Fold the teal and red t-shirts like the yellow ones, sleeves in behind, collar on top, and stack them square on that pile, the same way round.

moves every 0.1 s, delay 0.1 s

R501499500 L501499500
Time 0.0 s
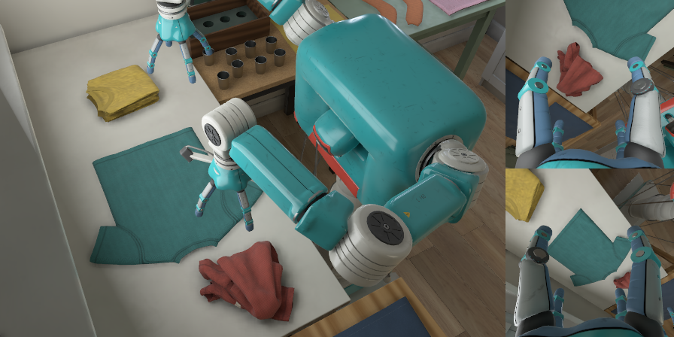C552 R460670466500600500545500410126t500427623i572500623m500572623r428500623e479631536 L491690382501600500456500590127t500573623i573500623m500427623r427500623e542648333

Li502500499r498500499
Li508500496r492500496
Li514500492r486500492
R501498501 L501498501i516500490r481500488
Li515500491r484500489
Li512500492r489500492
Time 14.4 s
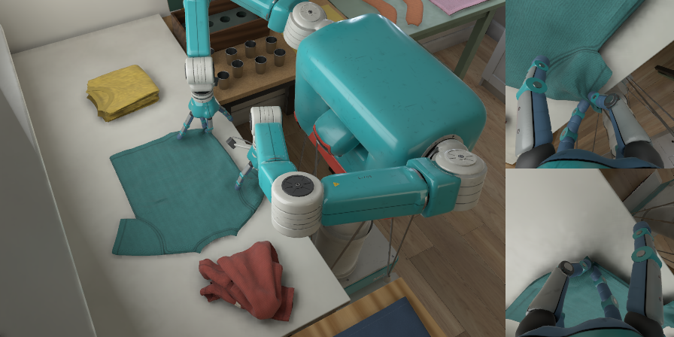C552 R469746482500600500544500410001t500493623i579500621m500507624r418500619e473657546 L510745438500600500456500590002t500506624i575500622m500491624r416500618e521673368

hold
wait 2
R500497500 L501495500
R500495500 L500491500
R500494500 L499488499
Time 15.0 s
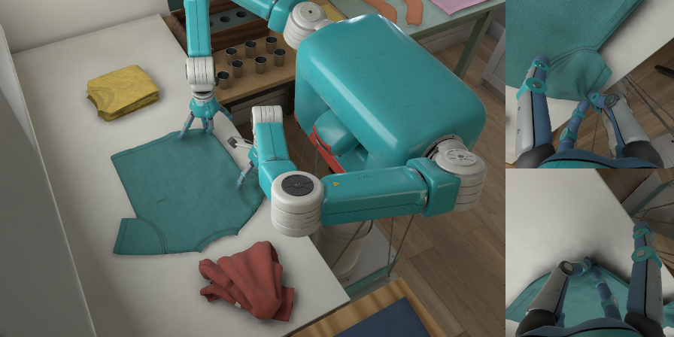C552 R469745482500600500544500410001t500493623i579500621m500507624r417500619e473657547 L510744438500600500456500590002t500506624i575500622m500491624r416500618e521672368

R499495500 L498487499
R498494499 L496487498
R498493499 L494486497
R497494498 L491485495
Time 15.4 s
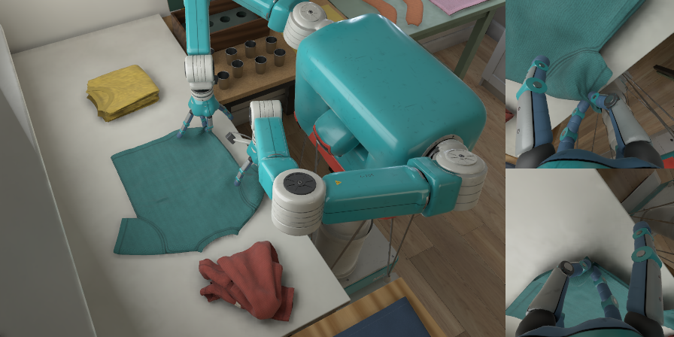C552 R469743482500600500544500410001t500493623i579500621m500507624r417500619e473656547 L509739437500600500456500590002t500506624i575500622m500491624r416500618e521670367

R495494498 L489485494
R494494497e499496495 L486486492
R493494497 L483487491
R492494496 L480488489
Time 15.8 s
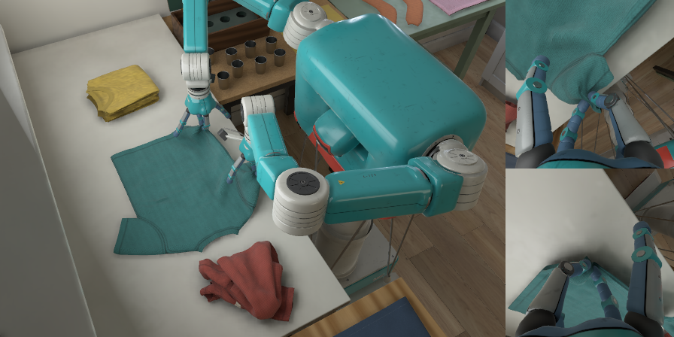C552 R466741481500600500544500410001t500493623i579500621m500507624r417500619e473654546 L503733434500600500456500590002t500506624i575500622m500491624r416500618e522667365

R491495495 L478489488
R490496494 L476490487
R489497494 L474492487
R489498495 L473496486
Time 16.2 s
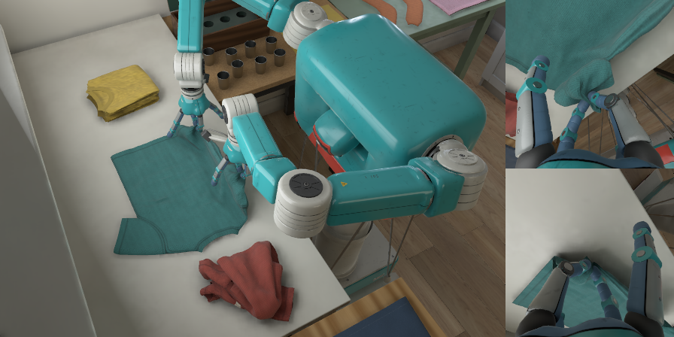C552 R462740478500600500544500410001t500493623i579500621m500507624r417500619e472654543 L492729429500600500456500590002t500506624i575500622m500491624r416500618e522666363

R489499495 L473499485
R489500494 L473501485
R489501494 L474503486
R490502495 L475506487
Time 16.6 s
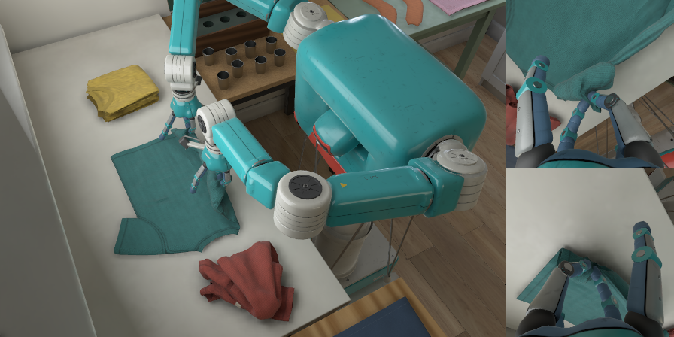C552 R456740476500600500544500410001t500493623i579500621m500507624r417500619e470655540 L480730422500600500455500590002t500506624i575500622m500491624r416500618e522668364

R490503496 L477507488
R491503496 L480509489
R493503496 L482511491
R494504497 L485511492
